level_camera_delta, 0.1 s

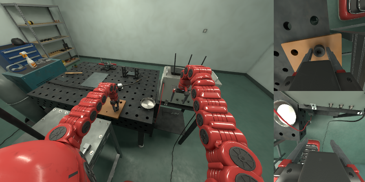R 315 526 486, 0 100 0, 97 0 -25, 80. L -195 701 550, 0 100 0, -33 0 -94, 48. Camera 740, 0 65 76, 100 0 0

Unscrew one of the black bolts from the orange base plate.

R500500500500500500500 L500500500500507500482
